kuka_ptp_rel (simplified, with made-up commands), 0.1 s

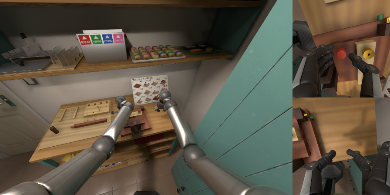R joints 34 -2 -13 75 -9 -91 103, 700 -133 173, 30 -4 -95, 14 -99 8, 27, tips 0 -23 145, 23 101 130, 0 22 147, -23 101 131. L joints 40 -5 -16 53 65 -97 131, 641 179 104, 0 0 -100, 100 -1 0, 38, tips 0 29 144, 23 -27 147, 0 -27 147, -23 -27 146. Torso joints 936. Base. Head 0 41. Camera 141 0 810, 75 0 -66, 0 -100 0

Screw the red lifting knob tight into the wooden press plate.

R: GRIP(27.2)
L: PTP_REL {A1 0.23, A2 -0.76, A3 1.73, A4 -1.18, A5 -1.03, A6 1.74, A7 0.07}
L: GRIP(36.5)
L: SET_index({index_x 0.0, index_y 2.3, index_z -0.1})
L: SET_middle({middle_x 0.0, middle_y 2.7, middle_z 0.1})
L: SET_ring({ring_x 0.0, ring_y 1.1, ring_z 0.1})
